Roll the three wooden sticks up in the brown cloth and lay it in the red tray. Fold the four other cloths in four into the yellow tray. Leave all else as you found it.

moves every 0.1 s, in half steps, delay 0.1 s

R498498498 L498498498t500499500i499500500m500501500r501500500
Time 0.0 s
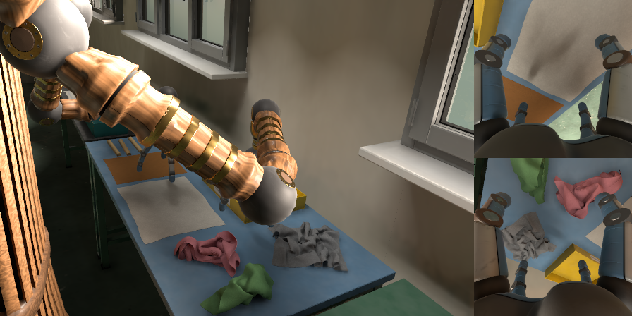C524 R526652514500600500470500595195t500390679i609500679m500609679r391500679e519589410 L442671611500600500530500405195t500610679i610500679m500390679r390500679e345607573

R499498485t500506500i494500500m500494500r506500500 L499494496500502500500t500494500i494500500m500506500r506500500
R497496465t500512500i489500500m500489500r511500500 L502488492500506500500t500488500i488500500m500512500r512500500
R496496442t500511500i489500500m500489500r511500500 L504478489500510500500t500489500i488500500m500512500r512500500
R496496423t500508500i489500500m500489500r511500500 L507472485500514500500t500492500i489500500m500511500r511500500
R494496415t500505500i489500500m500489500r511500500 L508470483500516500500t500495500i489500500m500511500r511500500
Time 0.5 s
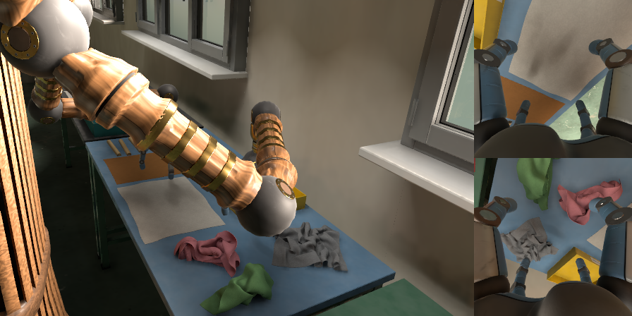C524 R525652505500600500469500595176t500402679i598500679m500598679r402500679e518591403 L443668610500600500525500403174t500597679i597500679m500403679r403500679e345606574

R494494413t500505500i489500500m500489500r511500500e488506424 L508470483500514500500t500495500i489500500m500511500r511500500
R496496413t500506500i489500500m500489500r511500500e488502424 L509470486500514500500t500494500i489500500m500511500r511500500
R496496413t500507500i489500500m500489500r511500500e483502425 L509470488500516500500t500493500i489500500m500511500r511500500
R494496415t500508500i489500500m500489500r511500500e479502426 L507470485500516500500t500492500i489500500m500511500r511500500
R494496413t500508500i489500500m500489500r511500500e477498426 L508470483500516500500t500491500i489500500m500511500r511500500
